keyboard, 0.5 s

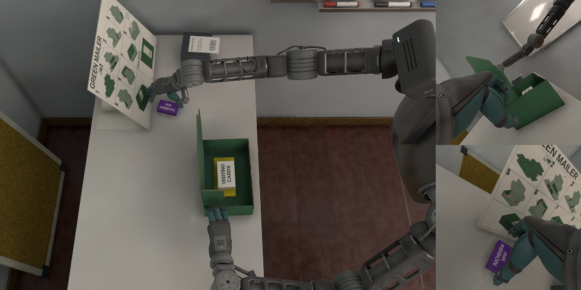R -188 1315 820, 0 100 1, -97 0 26, 96, tips 15 -9 124, 21 102 125, 4 102 125, -12 103 122. L 6 1274 370, -9 77 63, 7 64 -77, 49, tips 15 -15 124, 21 -79 125, 4 -79 125, -13 -80 122. Base. Camera 2147, 0 90 44, 100 0 0

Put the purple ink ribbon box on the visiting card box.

R> a1 f18 w1
